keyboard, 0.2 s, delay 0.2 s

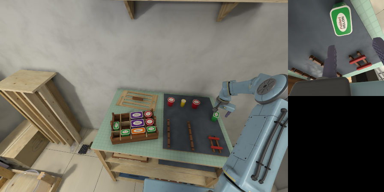R 474 623 529, -1 100 0, 83 1 -56, 58. Camera 740, 0 68 73, 100 0 0

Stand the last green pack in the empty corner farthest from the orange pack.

> d4 f18 w7 x12
